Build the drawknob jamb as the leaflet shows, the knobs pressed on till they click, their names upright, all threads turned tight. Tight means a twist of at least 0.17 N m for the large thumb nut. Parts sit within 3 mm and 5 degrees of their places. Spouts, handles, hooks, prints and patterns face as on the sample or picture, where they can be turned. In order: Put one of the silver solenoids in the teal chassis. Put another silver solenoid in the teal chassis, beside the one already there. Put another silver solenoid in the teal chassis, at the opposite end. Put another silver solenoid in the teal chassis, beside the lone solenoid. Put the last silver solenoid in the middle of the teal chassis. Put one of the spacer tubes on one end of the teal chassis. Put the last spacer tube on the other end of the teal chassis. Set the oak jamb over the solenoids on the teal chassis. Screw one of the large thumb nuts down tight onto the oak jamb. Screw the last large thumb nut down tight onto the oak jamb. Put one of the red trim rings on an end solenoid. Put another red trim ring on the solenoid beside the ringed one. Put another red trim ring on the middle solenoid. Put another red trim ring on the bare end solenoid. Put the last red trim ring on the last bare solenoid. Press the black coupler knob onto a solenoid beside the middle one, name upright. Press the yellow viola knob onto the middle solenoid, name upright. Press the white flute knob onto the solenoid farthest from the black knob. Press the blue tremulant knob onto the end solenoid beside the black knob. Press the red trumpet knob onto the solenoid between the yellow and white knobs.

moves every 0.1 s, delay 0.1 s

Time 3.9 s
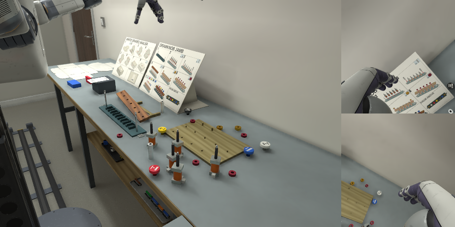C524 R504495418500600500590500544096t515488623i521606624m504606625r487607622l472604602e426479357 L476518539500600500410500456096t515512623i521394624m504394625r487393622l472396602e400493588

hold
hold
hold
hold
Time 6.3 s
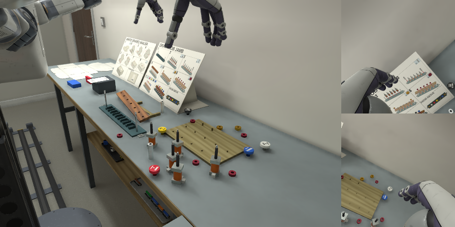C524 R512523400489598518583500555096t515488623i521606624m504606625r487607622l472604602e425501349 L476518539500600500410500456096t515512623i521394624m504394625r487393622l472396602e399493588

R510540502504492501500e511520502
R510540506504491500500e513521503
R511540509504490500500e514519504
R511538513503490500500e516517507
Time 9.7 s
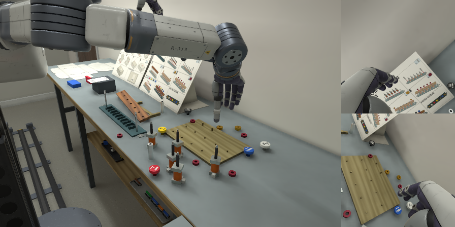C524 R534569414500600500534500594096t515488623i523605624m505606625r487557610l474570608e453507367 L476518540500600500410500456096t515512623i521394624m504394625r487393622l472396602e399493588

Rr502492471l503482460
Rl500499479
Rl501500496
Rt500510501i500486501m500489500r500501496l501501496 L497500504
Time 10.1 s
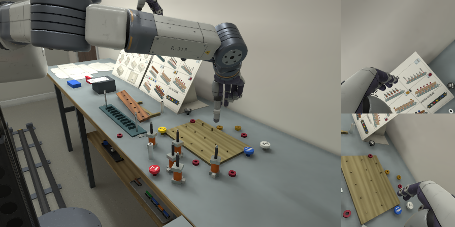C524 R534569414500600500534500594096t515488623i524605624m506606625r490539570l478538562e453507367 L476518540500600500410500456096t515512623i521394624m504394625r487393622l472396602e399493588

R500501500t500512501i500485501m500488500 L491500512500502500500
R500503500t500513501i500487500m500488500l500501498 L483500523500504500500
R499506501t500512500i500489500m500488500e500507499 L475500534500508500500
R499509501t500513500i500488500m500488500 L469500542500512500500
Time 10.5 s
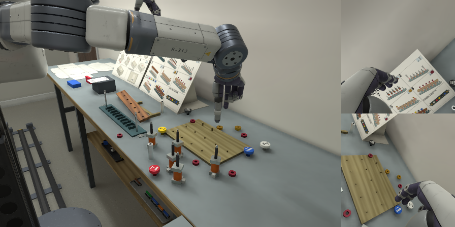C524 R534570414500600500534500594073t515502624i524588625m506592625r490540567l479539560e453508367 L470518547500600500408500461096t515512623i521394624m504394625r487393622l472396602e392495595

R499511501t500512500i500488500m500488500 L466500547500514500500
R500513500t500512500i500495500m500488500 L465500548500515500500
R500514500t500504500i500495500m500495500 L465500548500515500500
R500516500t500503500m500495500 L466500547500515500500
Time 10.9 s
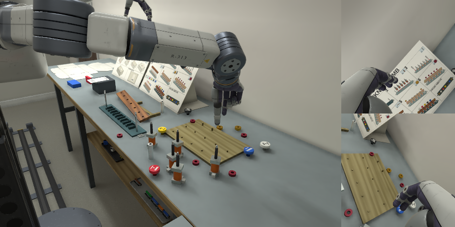C524 R534574414500600500534500594048t515515624i524578625m506579625r490540567l479539560e453509367 L459518563500600500403500477096t515512623i521394624m504394625r487393622l472396602e377500605

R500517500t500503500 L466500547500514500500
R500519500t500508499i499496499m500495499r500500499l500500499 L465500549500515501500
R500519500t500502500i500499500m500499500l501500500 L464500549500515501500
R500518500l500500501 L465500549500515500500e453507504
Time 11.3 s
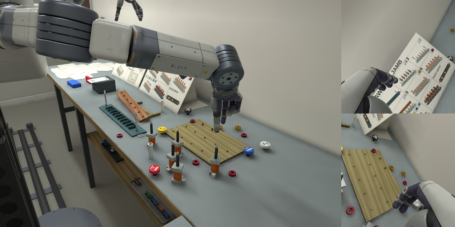C524 R534582414500600500534500594038t515521624i523573625m506574625r490540566l479539559e454512368 L444518584500600500400500499096t515512623i521394624m504394625r487393622l472396602e352507612

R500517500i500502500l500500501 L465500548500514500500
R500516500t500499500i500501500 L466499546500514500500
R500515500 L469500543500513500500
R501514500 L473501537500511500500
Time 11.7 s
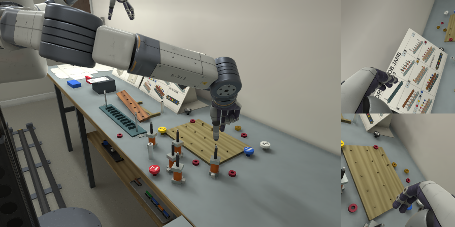C524 R534587415500600500534500594041t515519624i523575625m506575625r490540566l479539560e455513369 L432518600500600500401500515096t515512623i521394624m504394625r487393622l472396602e339509613

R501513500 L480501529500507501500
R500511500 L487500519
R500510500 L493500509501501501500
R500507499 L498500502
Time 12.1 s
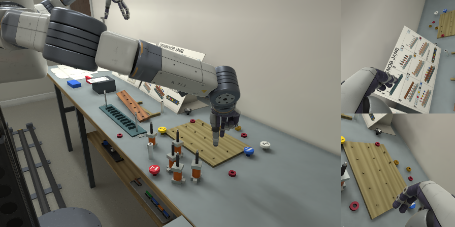C524 R534592415500600500534500594041t515519624i524575625m506575625r490540566l479539560e456515370 L425518611500600499403500523096t515512623i521394624m504394625r487393622l472396602e333510612

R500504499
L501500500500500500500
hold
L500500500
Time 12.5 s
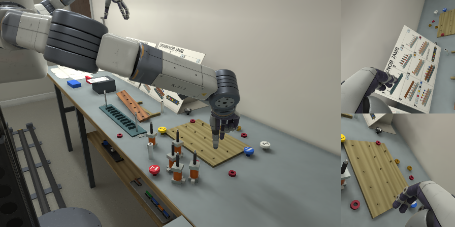C524 R534594414500600500534500594041t515519624i524575625m506575625r490540566l479539560e456516370 L425518611500600500403500524096t515512623i521394624m504394625r487393622l472396602e332511612

R499500500
R492498497500499500500
R484496493500498500500
R472496488499496500500
R465497486500495500500
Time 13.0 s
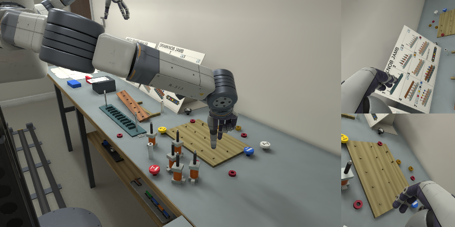C524 R531593413500600500533500595041t515519624i524575625m506575625r490540566l479539560e454515368 L425518611500600500403500524096t515512623i521394624m504394625r487393622l472396602e332511612

R465501486500495500500
R471502488500496500500
R483503493
hold
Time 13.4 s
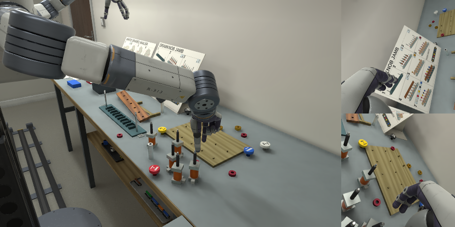C524 R519593408500600500527500596041t515519624i524575625m506575625r490540566l479539560e444515359 L425518611500600500403500524096t515512623i521394624m504394625r487393622l472396602e332511612

hold
hold
hold
R499507499
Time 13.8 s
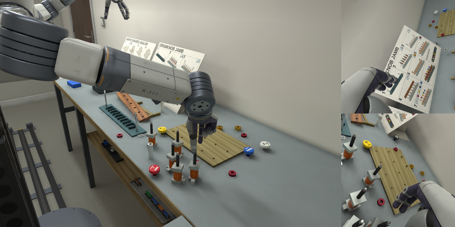C524 R517593408500600499526501597041t515519624i524575625m506575625r490540566l479539560e443515358 L425518611500600500403500524096t515512623i521394624m504394625r487393622l472396602e332511612

R499515499
R500525500
R501529501501500500500
R500531500
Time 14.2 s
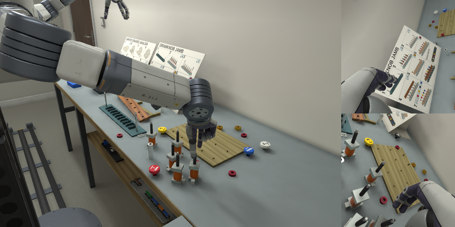C524 R517598407500600499526501597041t515519624i524575625m506575625r490540566l479539560e444516359 L425518611500600500403500524096t515512623i521394624m504394625r487393622l472396602e332511612

R500528499
R500522500
R500516500
R500509500
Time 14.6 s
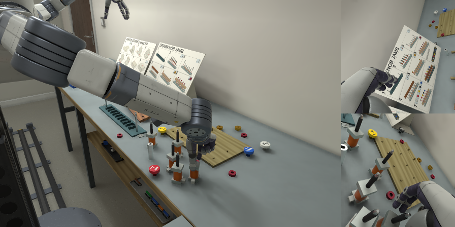C524 R517610407500600500526500596041t515519624i524575625m506575625r490540566l479539560e448520363 L425518611500600500403500524096t515512623i521394624m504394625r487393622l472396602e332511612

hold
hold
hold
Rt500512500i500488500m500488500
R500500500500499501500t500504500i500498500m500498500l500500499
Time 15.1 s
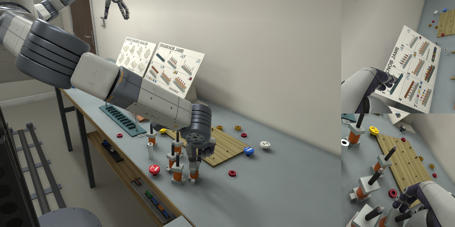C524 R517611407500600500526500597041t515519624i524575625m506575625r490540566l479539560e448520363 L425518611500600500403500524096t515512623i521394624m504394625r487393622l472396602e332511612

R500500500500500501500t500503500i500497500m500496500
Rt500499500i500499500m500499500
Rt501507499i500494499m500494499
R500500500500499500500t501513497i499491498m500492497r500500497l501500498
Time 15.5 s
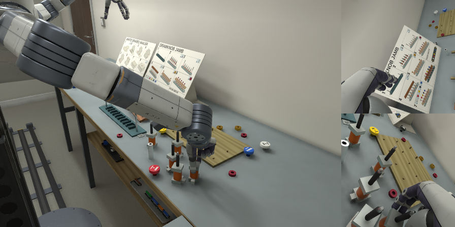C524 R517611407499600500526500597031t515524624i524570626m506570626r490540566l479539559e449520363 L425518611500600500403500524096t515512623i521394624m504394625r487393622l472396602e332511612

Rt500501500i500498500m500499500r500500501l500500501
Rt500504499i500498500m500497499r500500501l501500500
Rt501510498i499495499m500495499r500501499l500501499
Rt501516496i499492498m500492497r500500497l501500497
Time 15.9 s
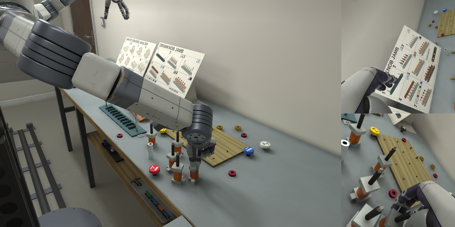C524 R517611407499600500525500597027t515525624i524567625m506567625r490540566l479539559e449520363 L425518611500600500403500524096t515512623i521394624m504394625r487393622l472396602e332511612

Ri499493498
R500496500t501516496i499492498m500492497r500500497l500500498
R500490500r500500497l500500498
R500479500l500500498
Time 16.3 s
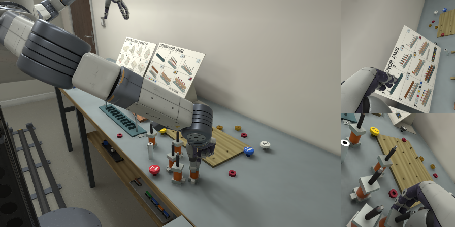C524 R517611407499600500525500597025t515526624i524566625m506566625r491540562l479539556e448520363 L425518611500600500403500524096t515512623i521394624m504394625r487393622l472396602e332511612

R500467500r500500497l501501498
R499456501
R499447502r499501497l500501498
R495445507500501500500
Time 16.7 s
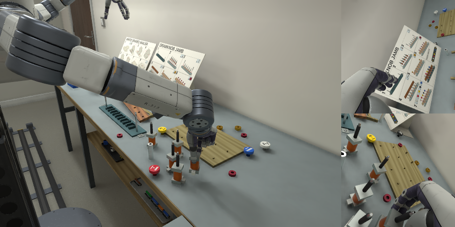C524 R517600407499600500525500597025t515526624i523566625m507566625r491540559l479540554e445517360 L425518611500600500403500524096t515512623i521394624m504394625r487393622l472396602e332511612

R489448516500502500500
R480457528500504500500r500501499l500501498
R472470537500507500500
R467481544500509500500
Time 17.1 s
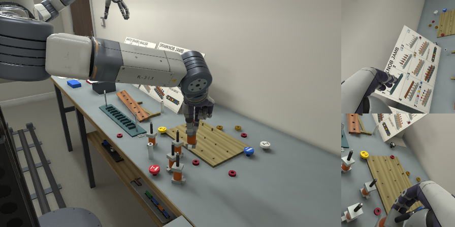C524 R513581413500600500528500596025t515526624i523566625m507566625r490541557l478541552e438515355 L425518611500600500403500524096t515512623i521394624m504394625r487393622l472396602e332511612

R465491546500510500500r500501499
R465497548501510501500
R464501548501510501500
R465502548501510501500
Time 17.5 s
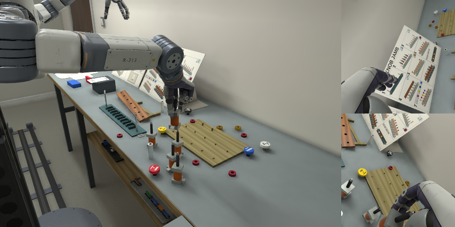C524 R500576430500600500540500592025t515526624i523566625m507566625r490542556l478542551e434515353 L425518611500600500403500524096t515512623i521394624m504394625r487393622l472396602e332511612

R465503548500510500500
R465503548500509500500
R465503547501509500500e525497517 Le500500499
R465503548501510501500e532496523
